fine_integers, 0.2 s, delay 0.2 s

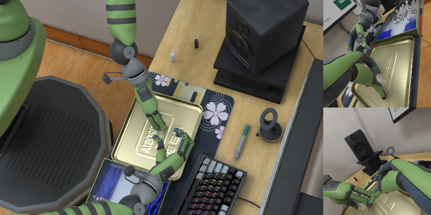R 664 36 90, -42 77 -48, 83 54 13, 50, tips 15 8 146, 23 73 144, 6 74 144. L 592 110 23, 14 6 -99, -71 70 -6, 55, tips 15 -6 146, 23 -76 144, 6 -76 144. Camera 939 -325 1309, -24 33 -91, 92 38 -11
66419,3611,8961,-9586,-19367,-7349,4997,1520,841,14601,2305,7311,14363,609,7366,14352,59197,11019,2271,-11584,27543,69,5525,1522,-594,14574,2276,-7638,14400,597,-7600,14385

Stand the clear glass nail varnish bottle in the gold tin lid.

66426,3611,8958,-9584,-19364,-7349,5006,1520,836,14593,2311,7332,14367,608,7388,14359,59158,11136,6612,-11583,27545,72,5514,1496,-506,14555,2270,-7629,14402,592,-7566,14381
